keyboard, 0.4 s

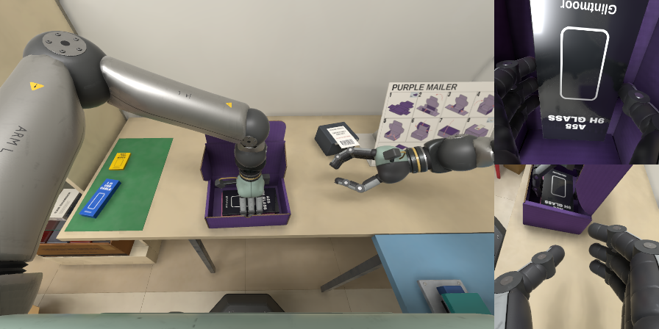R 250 423 325, -83 53 19, -7 -43 90, 26, tips 0 -22 145, 23 21 147, 0 21 147, -23 21 147. L 8 562 317, 0 100 1, -6 -1 100, 86, tips 0 55 145, 23 -48 146, 0 -48 147, -23 -48 147. Base. Head 0 50. Camera 593, 0 77 64, 100 0 0

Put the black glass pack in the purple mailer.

L> z9 thumb 0 7 0 index 0 -6 0 middle 0 -6 0 ring 0 -6 0
